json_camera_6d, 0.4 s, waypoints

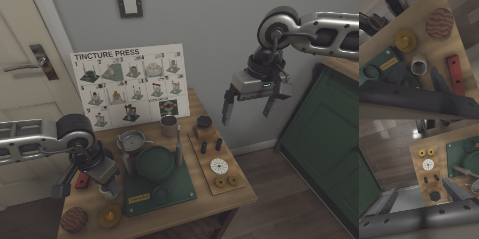R 174 -9 451, 0 73 68, -97 17 -19, 110. L -204 180 481, 0 74 68, -87 -34 36, 58. Base. Camera 1317, 0 -73 -68
{"right": {"position": [0.174, -0.009, 0.451], "rotation": [0.258, 0.657, -0.709, -0.966, 0.175, -0.190], "gripper": 0.110}, "left": {"position": [-0.204, 0.180, 0.481], "rotation": [-0.498, 0.585, -0.640, -0.867, -0.339, 0.365], "gripper": 0.058}, "base": [0.000, 0.000, 0.000]}

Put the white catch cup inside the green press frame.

{"right": {"position": [0.174, -0.009, 0.451], "rotation": [0.258, 0.656, -0.709, -0.966, 0.175, -0.190], "gripper": 0.110}, "left": {"position": [-0.204, 0.187, 0.487], "rotation": [-0.499, 0.585, -0.640, -0.867, -0.340, 0.365], "gripper": 0.058}, "base": [0.000, 0.000, 0.000]}
